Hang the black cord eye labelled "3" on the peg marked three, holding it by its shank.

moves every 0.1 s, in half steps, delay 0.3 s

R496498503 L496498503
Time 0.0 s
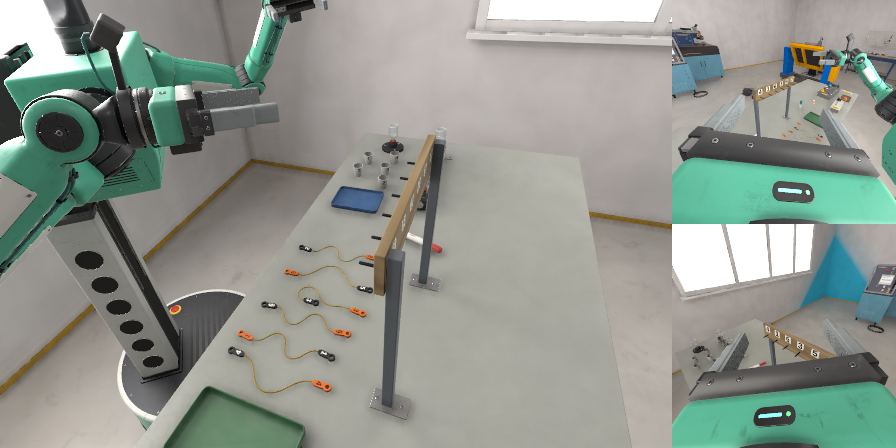C538 R475545364593507536537484408110e356594310 L477542498530507405405510471110e414608589

hold
R500496510500496498500
R501494522500492498500e509486494
R506494536500488498500e511476490
R508494549501484496500e517470489
R509492559503478493500e522466488
R511492569505474493500e528458487
R512492577509474494500e536452486
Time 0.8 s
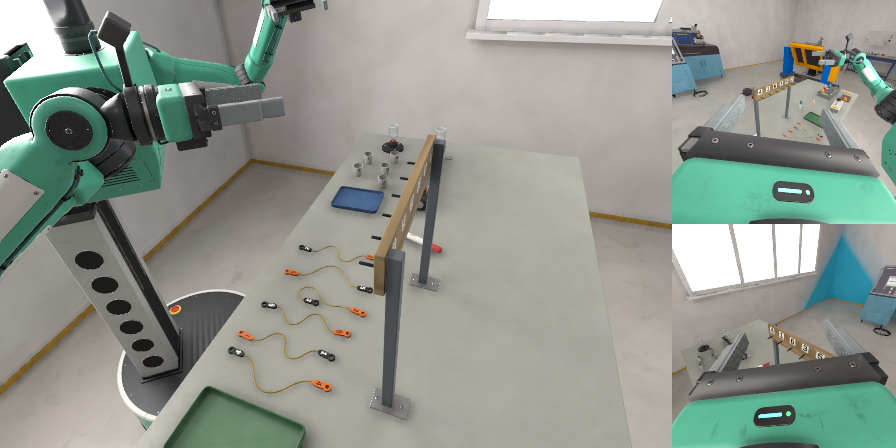C538 R476544368591506541541484410110e357591309 L477541498530507405405510471110e414608589

R511492583513474494500e545452487
R513494585515472494500e553450488
R517498582519474495500e559450489
R522502576526478498500e567454489
R527508571531484501500
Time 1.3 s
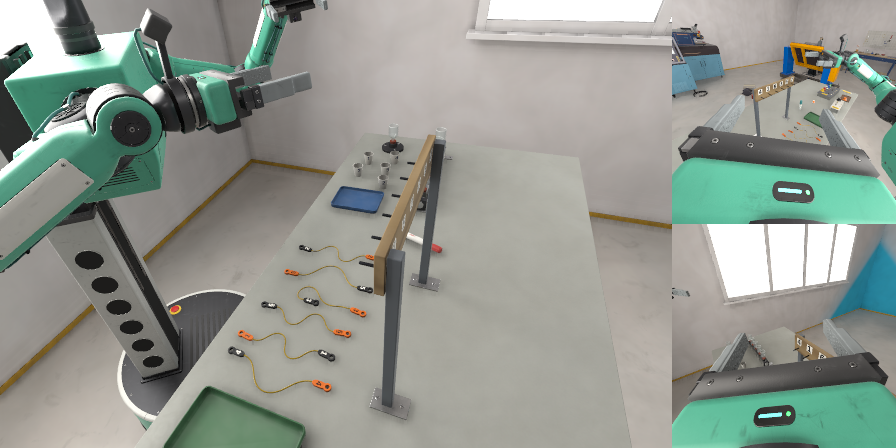C538 R480543389578497562561488422110e368578305 L477542498530507405405510471110e414608589

R536518561533492505500e581462497
R543530552534498509500
R551546539532506513500
R557566526531516517500 L496498501
R559588515528524526500
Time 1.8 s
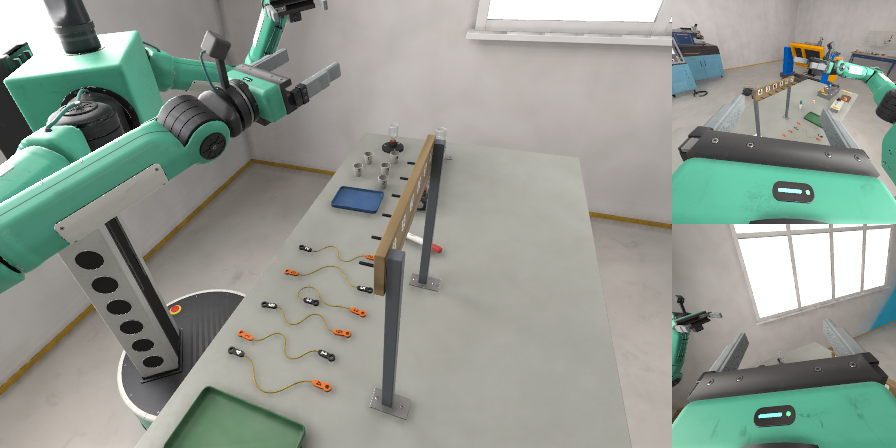C538 R488546407569480570572508431110e387567304 L477542498530507405405510471110e414608589

R557612505521530531500
R552636498514534536500
R539656490507538541500
R520672485499540547500
R499682482492540550500
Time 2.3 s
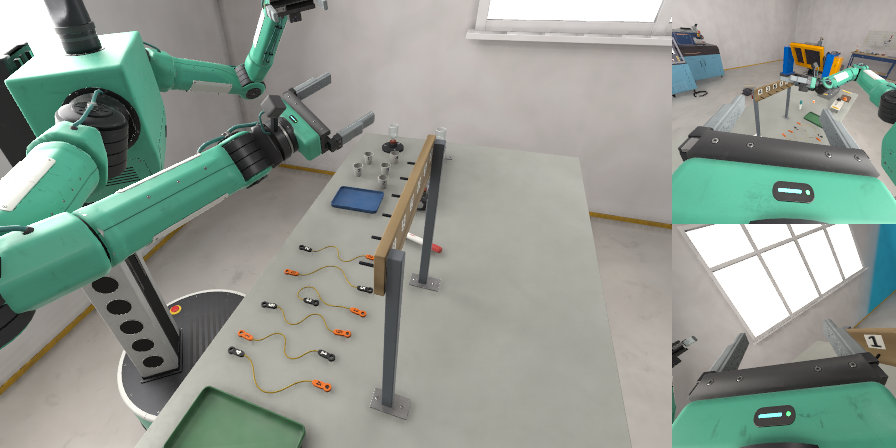C538 R504569411585481550553540425110e409569307 L477542498530507405405510471110e414608589

R478684479484536553500
R458680476480532554500e544558525
R439672475476528552500e534566523
R425658475474524551500
R417636477471520549500
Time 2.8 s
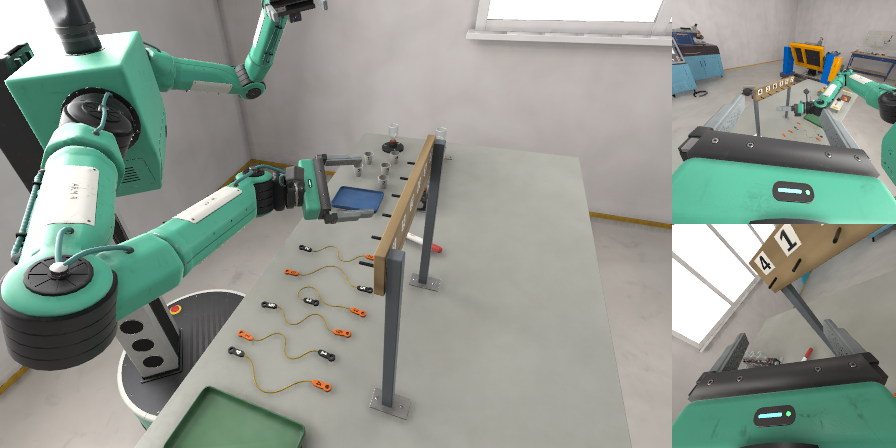C538 R506615406596524518504547412110e424581312 L477542498530507405405510471110e414608589

R414616479473514545500e515554520
R416596481476510540500e507550517
R423578484479508536500e506542513
R433558486482506529500e504536512
R448542490485502523500
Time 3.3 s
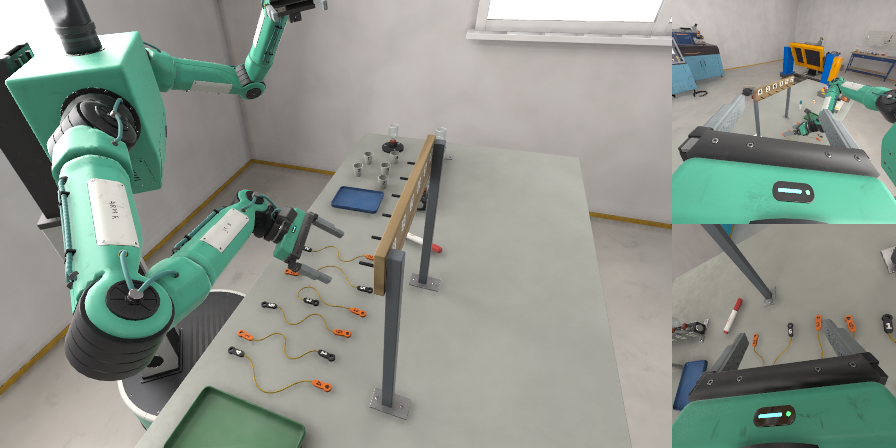C538 R488650401579560493474522406110e428593316 L477542498530507405405510471110e414608589

R463526494490502516500
R479512497495502509500
hold
hold
R498498500
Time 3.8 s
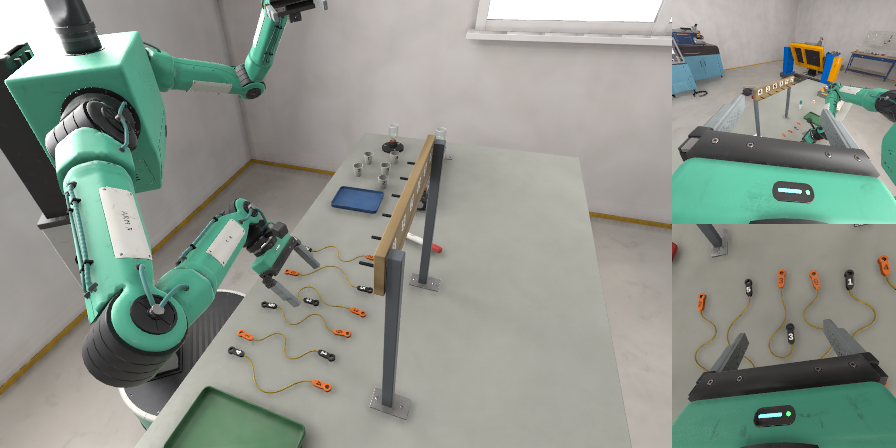C538 R471666397561576479467501406110e429601319 L477542498530507405405510471110e414608589

hold
hold
R496496501
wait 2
R502508498500500500460
R505518495500502500460
R507526495500504500460
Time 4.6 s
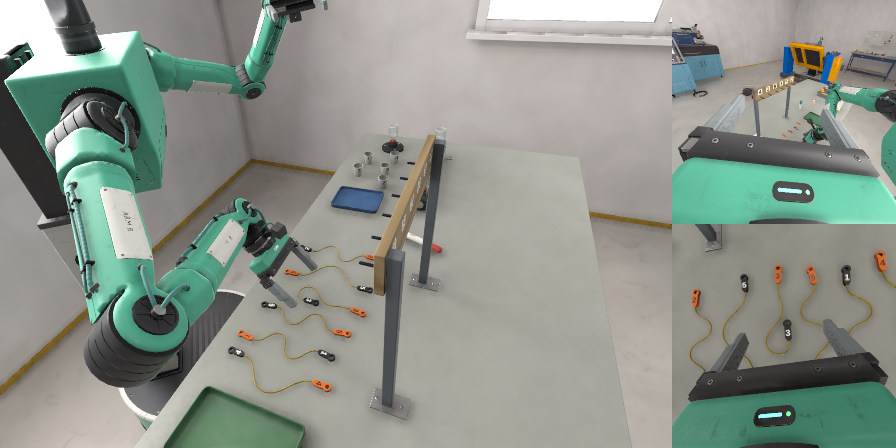C538 R471666397561577479467500406110e428601319 L477542498530507405405510471110e414608589

R507530495500506500460
R505528495500506500461
R503524495
R502518498
R500512500
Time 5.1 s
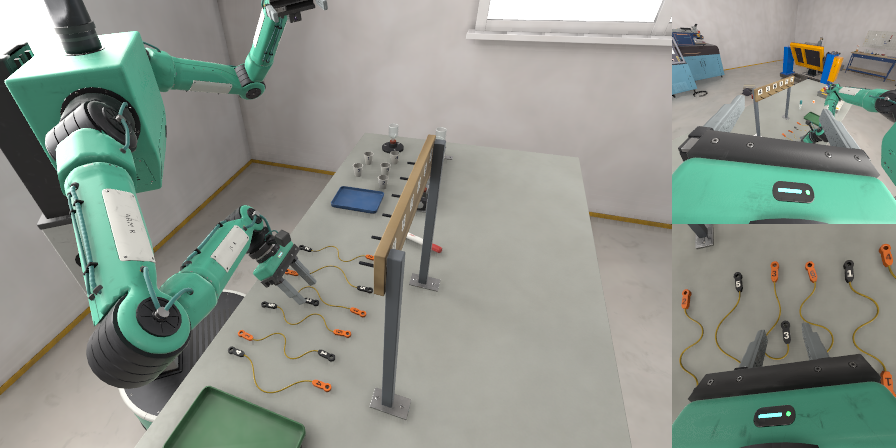C538 R473671396560577477464500407041e429603320 L477542498530507405405510471110e414608589

R498506500
hold
hold
R498498500500500500477
hold
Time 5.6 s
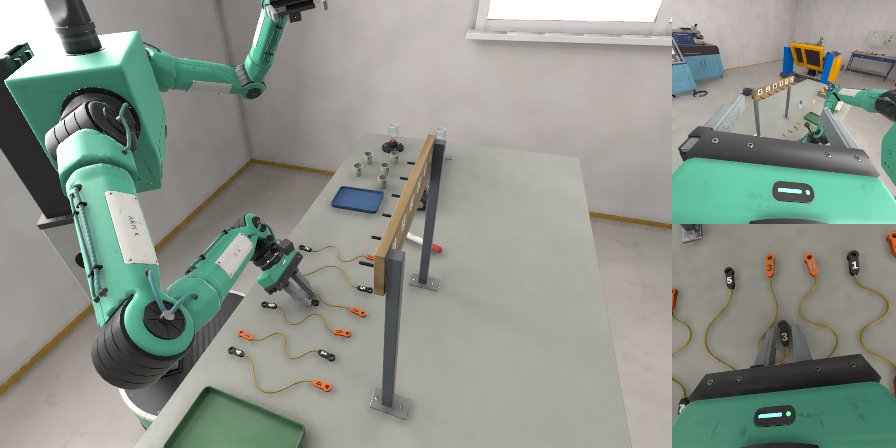C538 R474676395560577476463500407023e428605320 L477542498530507405405510471110e414608589

hold
hold
R498494502
R500478500500500498500
R504458499497500494500
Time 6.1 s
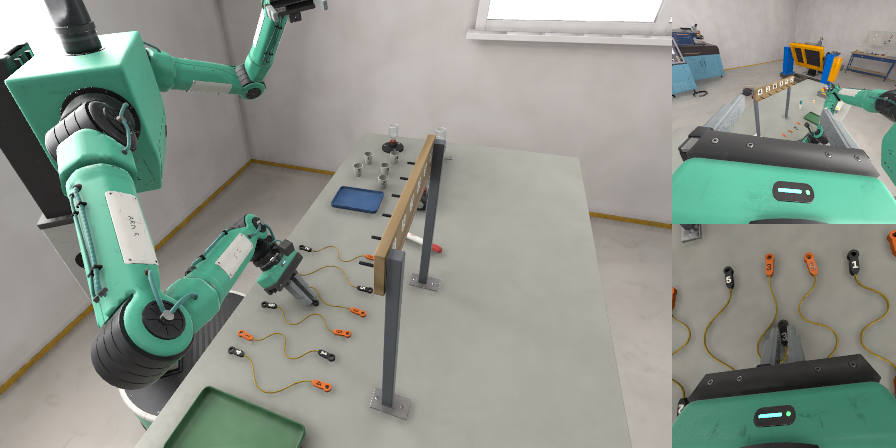C538 R473676395559577476463500407011e428605320 L477542498530507405405510471110e414608589

R510432496493500483500
R517410493489500471500
R529404491486500464500
R535416492487500466500
R526450496490500477500
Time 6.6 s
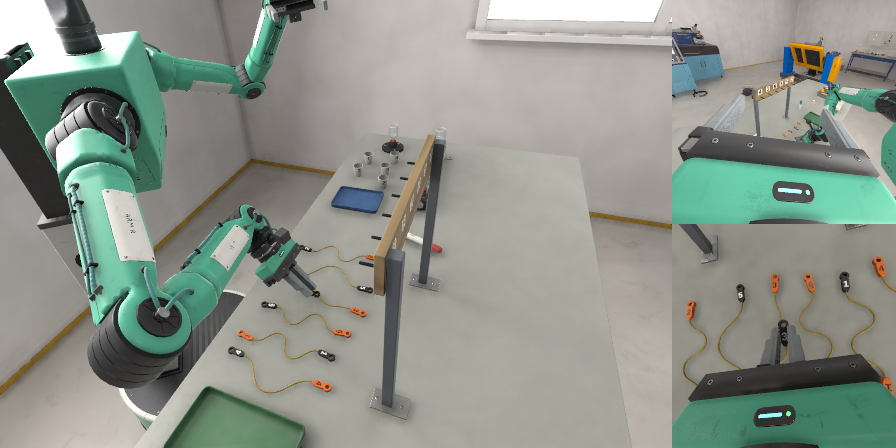C538 R475666394566571474463500407011e429603320 L477542498530507405405510471110e414608589

R510480498
hold
hold
R515466496494500485500
R535432490489500469500
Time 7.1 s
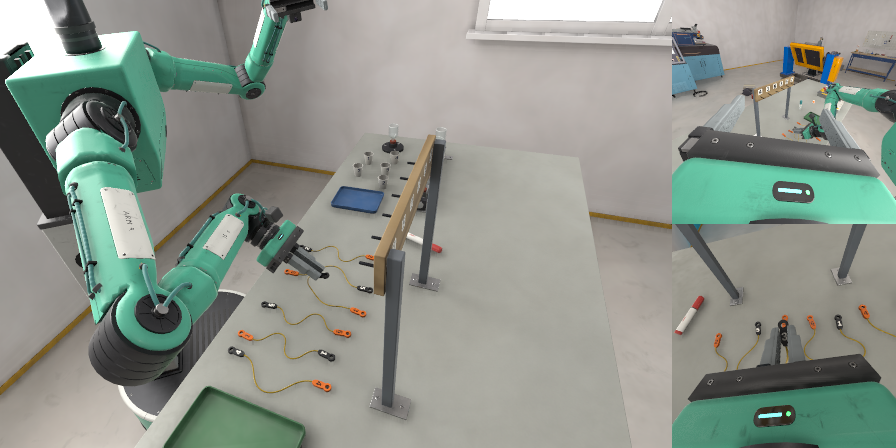C538 R481652393578555469463500407011e429601319 L477542498530507405405510471110e414608589

R540416486486500464500
R536416484486500464500
R529416481484500462500
R523416478486500462500
R517416477486500462500
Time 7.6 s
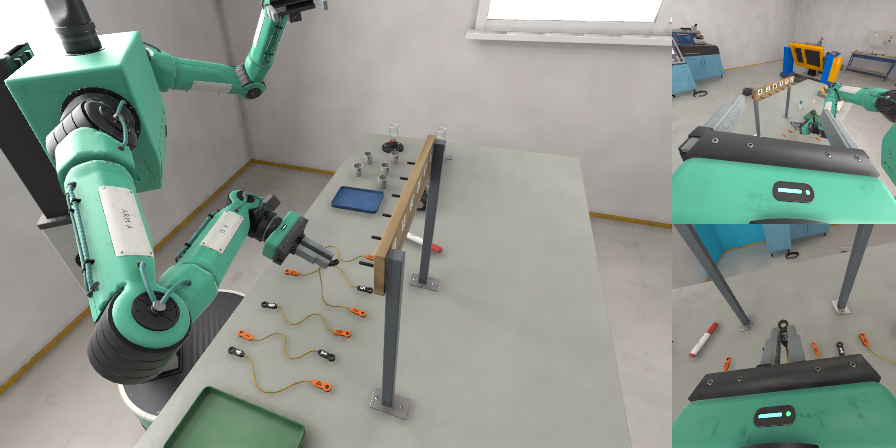C538 R489636390588532465463500407011e430599319 L477542498530507405405510471110e414608589

R510418476486500464500
R503420477484500464500
R500422476484500464500
R506434477486500462500
R515448477486500462500
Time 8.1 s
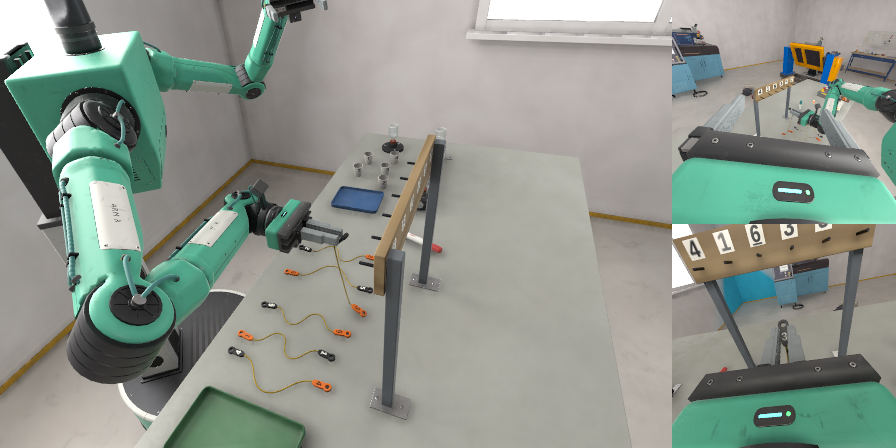C538 R494615384593497463463500407011e427592315 L477542498530507405405510471110e414608589

R519458477486500464500
R519462479484500464500
R519468479484500464500
R519474481486500464500
R520480483489498467500
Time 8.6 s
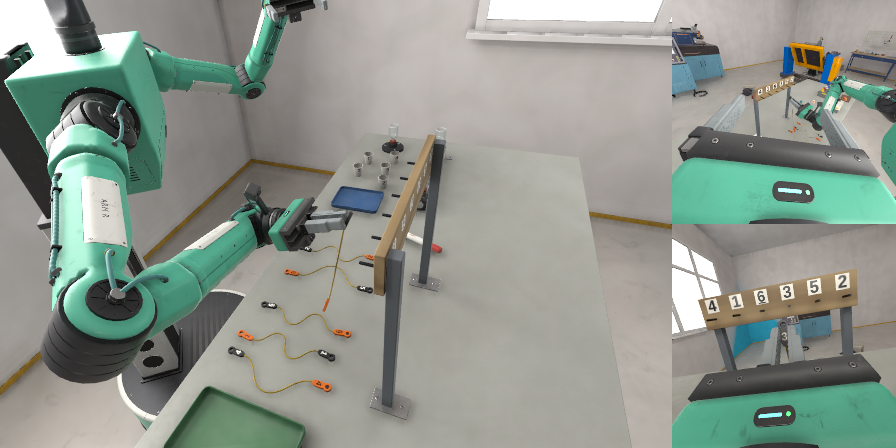C538 R498602377586462466463500407011e424588313 L477542498530507405405510471110e414608589

R518486487490498473500
R519490489493500481500
R519492489496502488500
R511494494
hold
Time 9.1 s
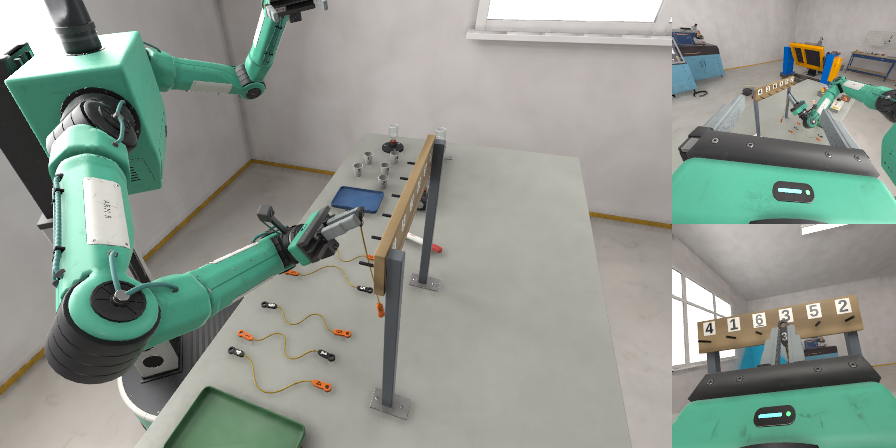C538 R504598373573437472464500407011e425590314 L477542498530507405405510471110e414608589

hold
hold
R498498500
hold
hold
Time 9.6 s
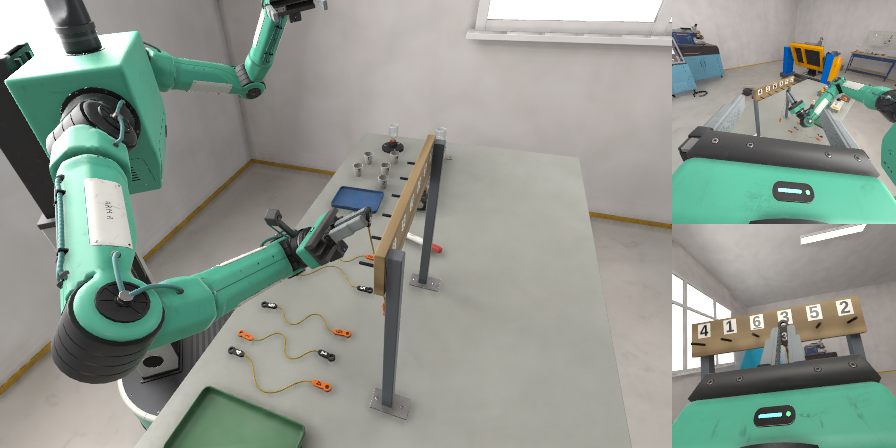C538 R505597372571436472464500407011e426591315 L477542498530507405405510471110e414608589

hold
hold
hold
hold
hold
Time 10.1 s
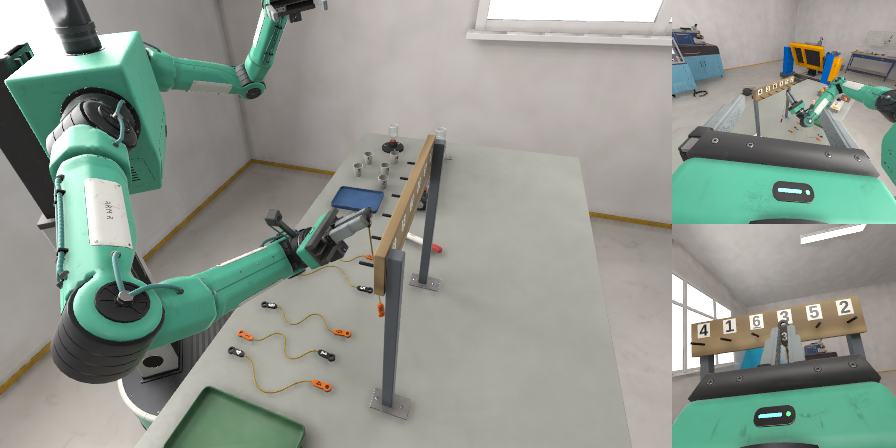C538 R506597372571436472464500407011e426591315 L477542498530507405405510471110e414608589

hold
hold
hold
hold
hold
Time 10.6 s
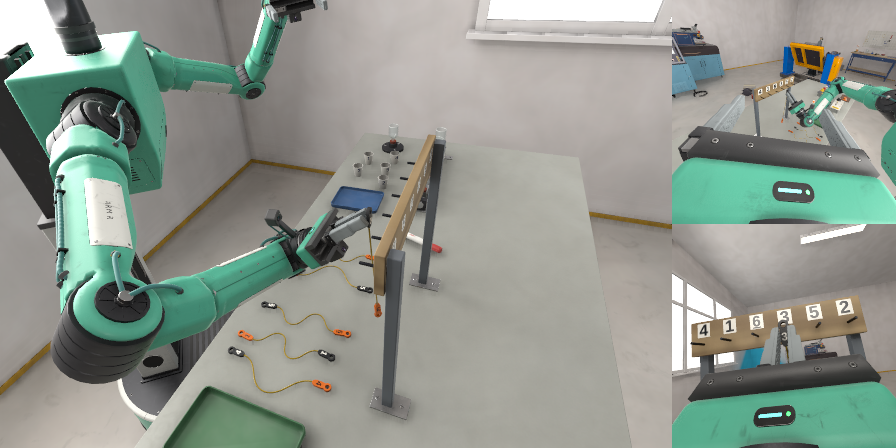C538 R506597372571436472464500407011e426590315 L477542498530507405405510471110e414608589

hold
hold
hold
hold
hold
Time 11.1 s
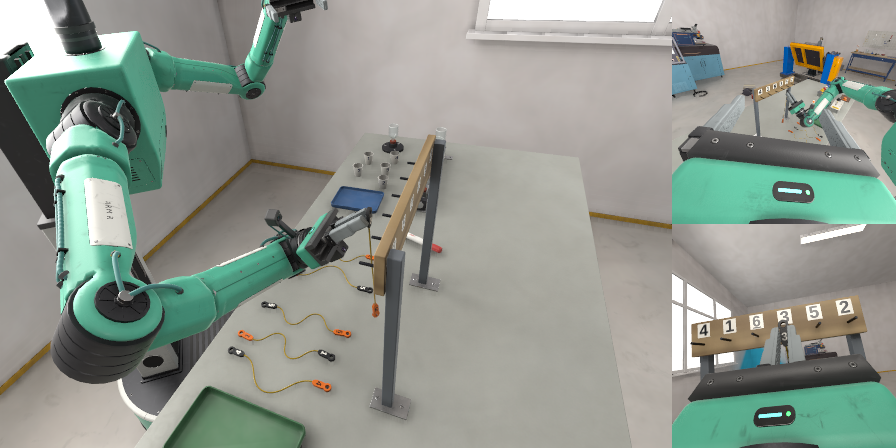C538 R506597372571436472464500407011e426590315 L477542498530507405405510471110e414608589

hold
hold
hold
hold
R506498497
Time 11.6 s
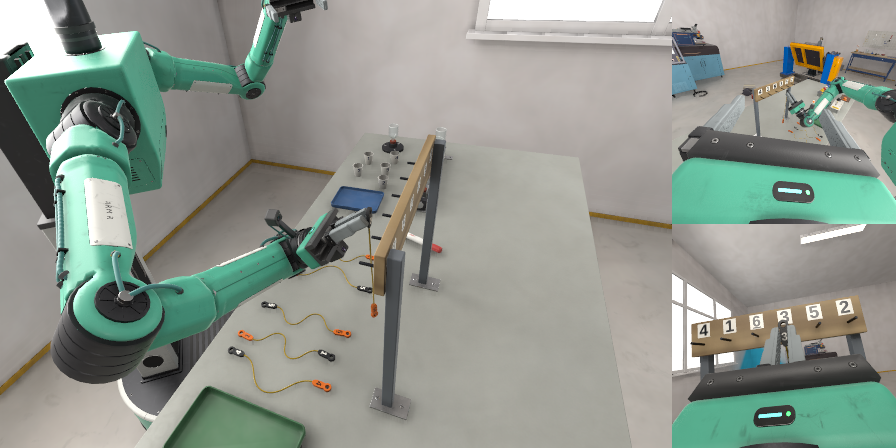C538 R506597372571436472464500407011e426591315 L477542498530507405405510471110e414608589

R515498494
R517498493
R515498494
R512498496
R512498496
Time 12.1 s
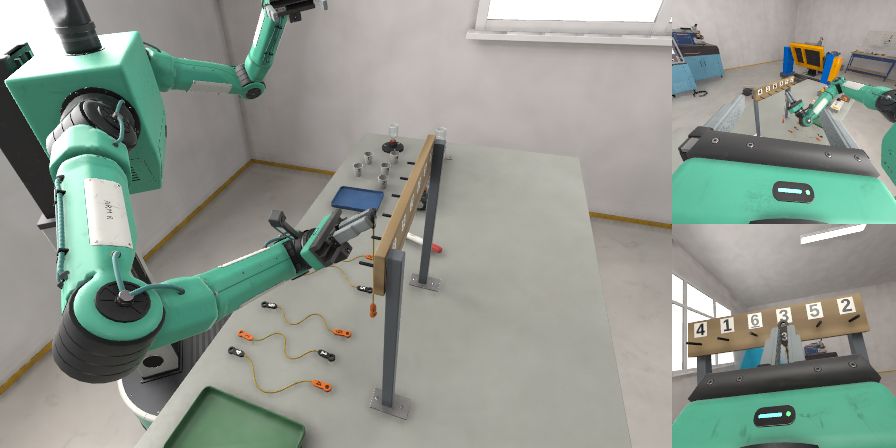C538 R508597370571436472464500407011e426591315 L477542498530507405405510471110e414608589

R513498494
R517496493
R517498493
R517498493e511496504
R510498496e509496503
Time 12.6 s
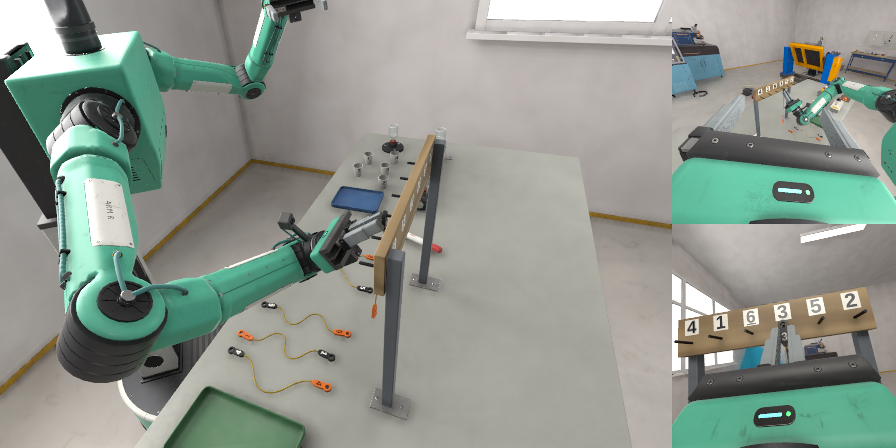C538 R512598369571436472464500407011e426591315 L477542498530507405405510471110e414608589

hold
hold
hold
hold
hold
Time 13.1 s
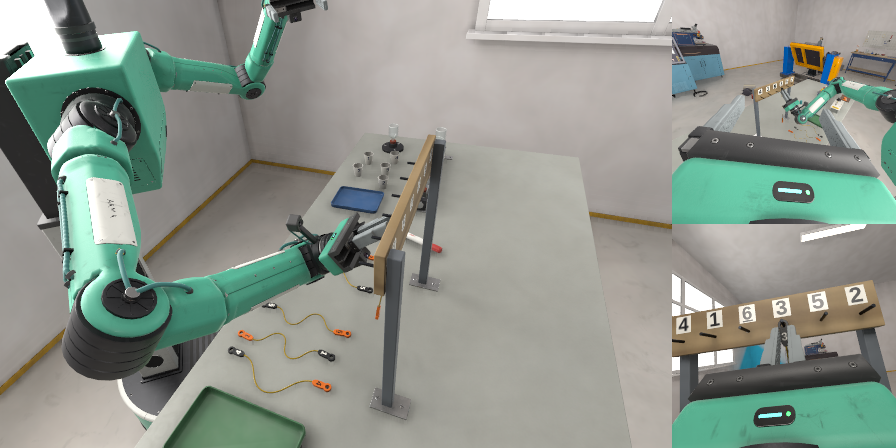C538 R516598368571436472464500407011e428591316 L477542498530507405405510471110e414608589

hold
hold
hold
hold
hold
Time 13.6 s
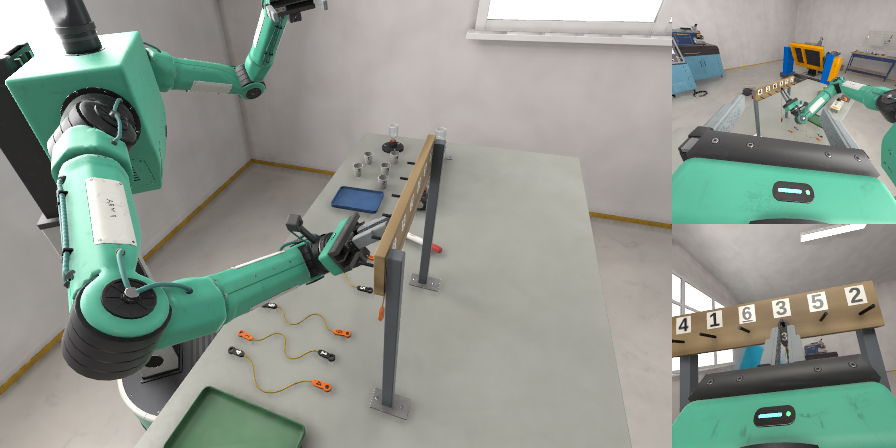C538 R516598368571436472464500407011e428591315 L477542498530507405405510471110e414608589

hold
hold
hold
hold
hold
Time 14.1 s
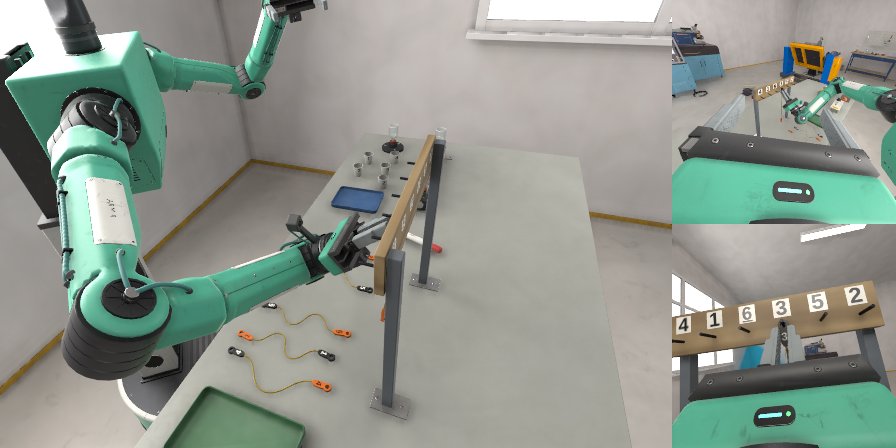C538 R516598368571436472464500407011e428591315 L477542498530507405405510471110e414608589

hold
hold
hold
R498496500500500500529
hold
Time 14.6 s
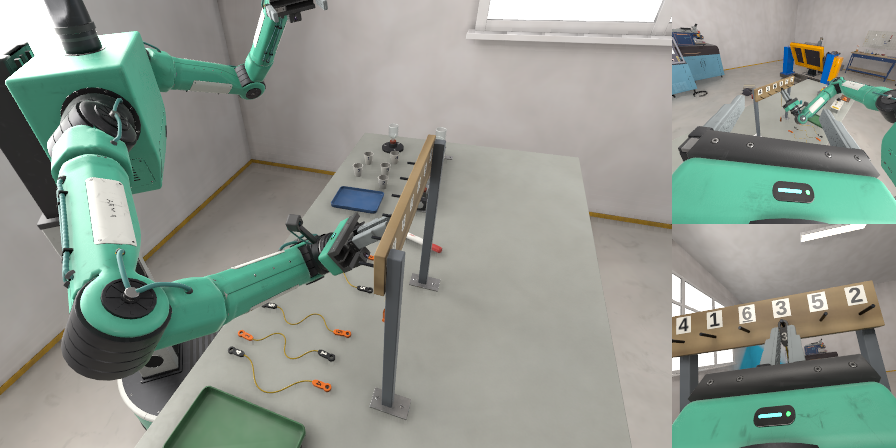C538 R516598368571436472464500407011e428591316 L477542498530507405405510471110e414608589

hold
R496498503
R491498506
R475498510
R454498517
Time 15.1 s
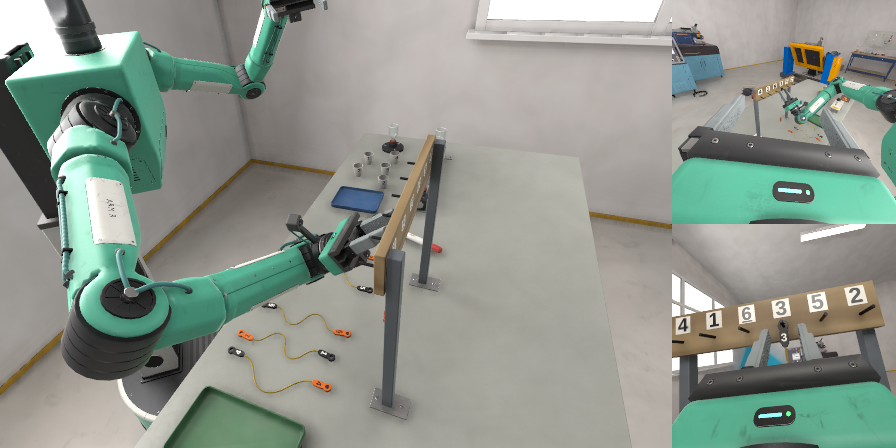C538 R516598368572436472464500407040e428590315 L477542498530507405405510471110e414608589

R431498527
R416498533
R410496534498500498500
R414498534
R431498527
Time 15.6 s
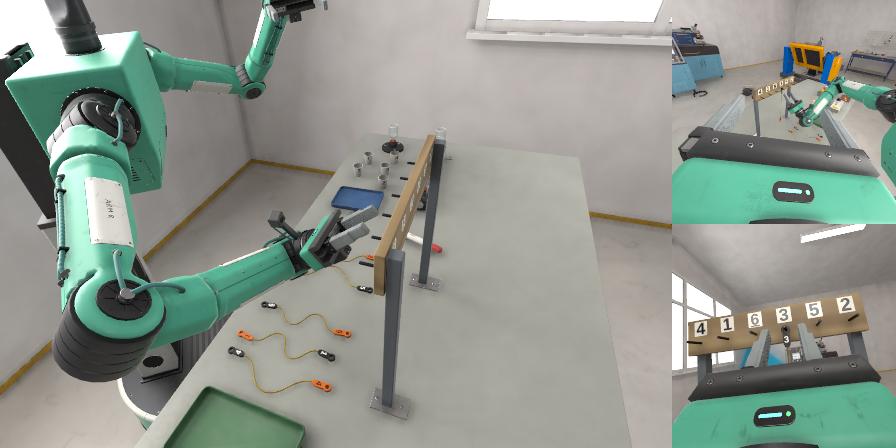C538 R505598372572436472464500407040e426590315 L477542498530507405405510471110e414608589

R452498520
R475498510
hold
R496496501
hold
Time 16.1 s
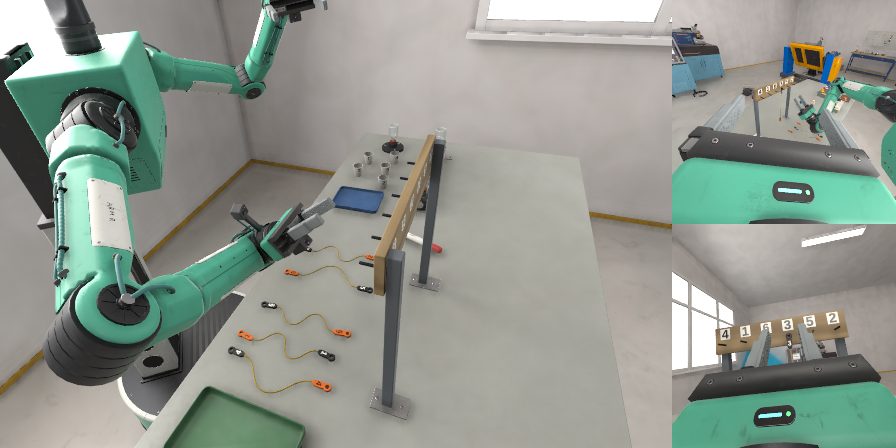C538 R488598378572436472464500407040e424591314 L477542498530507405405510471110e414608589

hold
hold
hold
hold
hold
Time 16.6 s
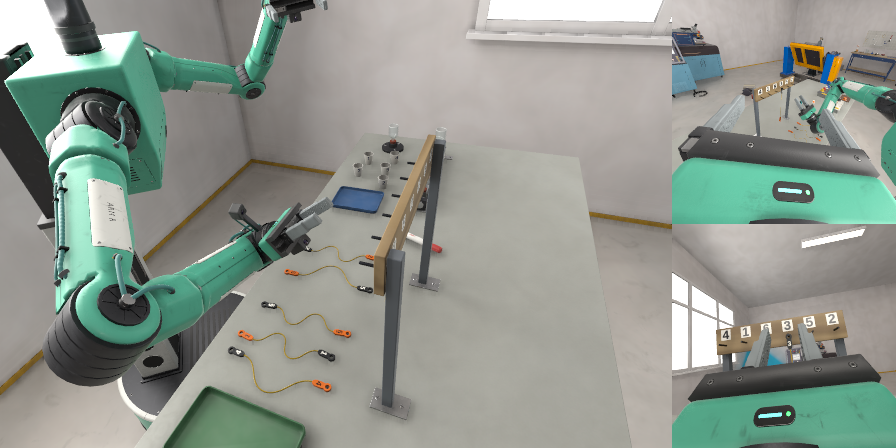C538 R488598378571436472464500407040e424591314 L477542498530507405405510471110e414608589

hold
hold
hold
hold
hold
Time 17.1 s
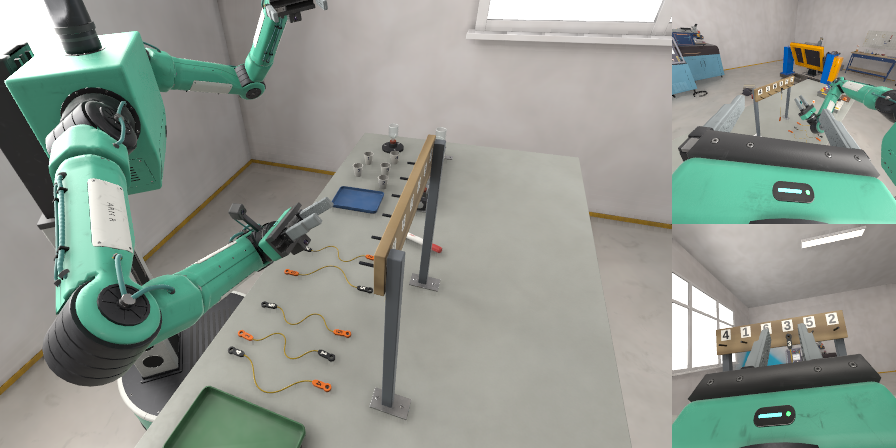C538 R488598378571436472464500407040e424591314 L477542498530507405405510471110e414608589

hold
hold
hold
hold
hold
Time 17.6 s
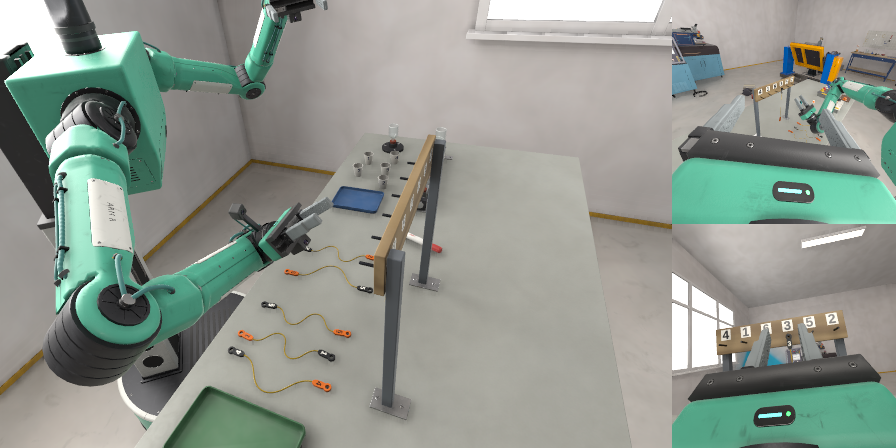C538 R488598378571436472464500407040e424591314 L477542498530507405405510471110e414608589

done
